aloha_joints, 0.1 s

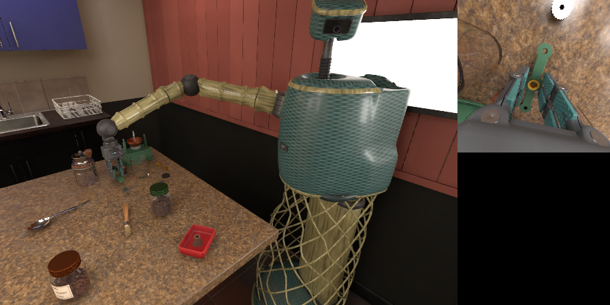R joints 103 38 58 71 109 71 -86, 919 -340 46, 0 0 -100, 92 40 0, 29. Torso joints 806. Base. Camera 730 838 637, -29 -86 -41, -95 32 0
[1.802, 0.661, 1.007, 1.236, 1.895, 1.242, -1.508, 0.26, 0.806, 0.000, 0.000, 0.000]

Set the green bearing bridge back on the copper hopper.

[1.853, 0.666, 1.018, 1.242, 1.912, 1.296, -1.511, 0.18, 0.806, 0.000, 0.000, 0.000]
